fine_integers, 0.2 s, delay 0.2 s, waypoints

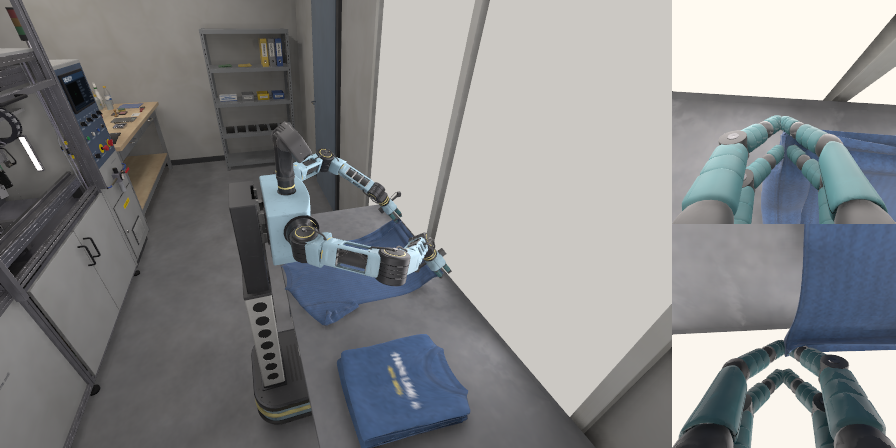R 641 -221 943, 62 -2 -78, 5 100 1, 0, tips 19 -3 131, 19 7 133, -19 3 132, -19 -6 132. L 640 216 942, 61 2 -79, 5 -100 1, 0, tips 18 2 131, 19 -7 133, -19 -5 133, -19 11 132. Base. Camera -54 -998 1810, 24 80 -56, 96 -28 1
64115,-22121,94317,704,24716,-69,0,1872,-336,13081,1857,679,13265,-1857,334,13225,-1857,-580,13167,64020,21581,94192,-29671,-811,-10181,0,1833,169,13132,1857,-717,13263,-1857,-520,13257,-1857,1055,13214,0,0,0

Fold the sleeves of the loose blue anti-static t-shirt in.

64755,-21626,93498,648,24723,-234,85,1876,2498,11060,1857,-3620,9607,-1857,-3752,9584,-1857,3426,9823,64815,22228,93389,-29525,-796,-10267,96,1841,-2673,11048,1857,3458,9792,-1857,3724,9665,-1857,-3205,9931,-10,1,0
